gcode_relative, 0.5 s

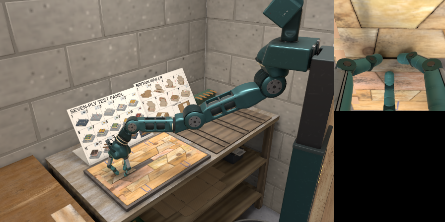R 590 387 39, -1 0 -100, -67 -74 1, 32, tips 0 -23 152, 21 12 152, -22 13 153. Base. Camera -203 1150 867, 51 -74 -44, -83 -56 -3

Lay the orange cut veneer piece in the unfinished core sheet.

G91 G1 X-0.2 Y-0.4 Z0.5 A0.0 B0.0 C0.0 S43.3
M100 (thumb) 0.0 -6.5 0.0
M100 (index) 3.8 3.1 0.2
M100 (middle) -6.3 3.2 0.5
